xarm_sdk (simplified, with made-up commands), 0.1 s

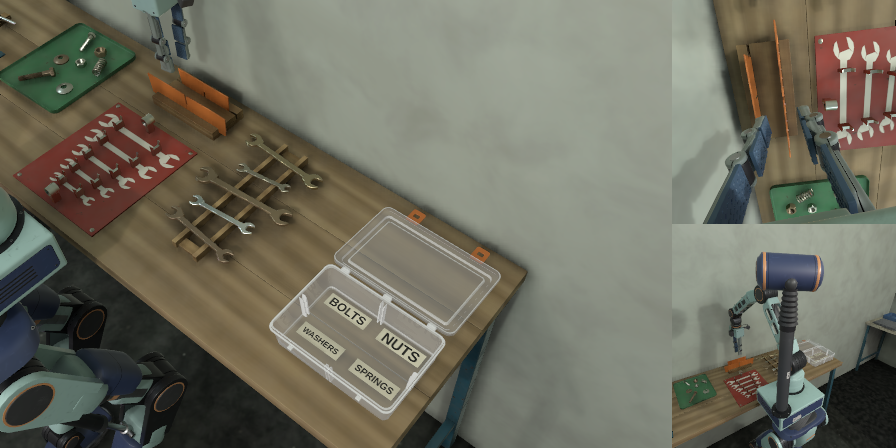R 522 89 959, -1 0 -100, -99 -16 1, 36. Base. Camera -140 -866 1851, 48 40 -79, 64 -77 0
arm.set_servo_cartesian([522.1, 89.1, 959.4, 179.6, -0.2, -80.7])
arm.set_gripper_position(220)
base.move(0.0, 0.0, 0.0)

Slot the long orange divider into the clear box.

arm.set_servo_cartesian([530.8, 106.7, 945.4, 179.8, -0.6, -87.2])
base.move(-0.3, -0.2, 0.0)
